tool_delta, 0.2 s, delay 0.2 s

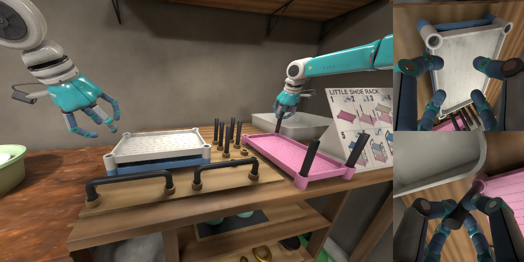R 406 141 621, 9 91 41, -81 30 -50, 13, tips 0 -12 122, 15 0 123, 0 14 123, -11 0 121. L -237 99 325, 9 87 49, -85 -18 49, 50, tips 0 32 123, 32 0 123, 0 -32 123, -32 0 123. Base. Head -21 20. Camera 279, 0 34 94, 100 0 0

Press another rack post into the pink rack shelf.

R503498504500500500487t500509495i485500492m500485492r513500493 L500500500500500500501t500501500i500500499m500500500r499500500 B500500500 E500500
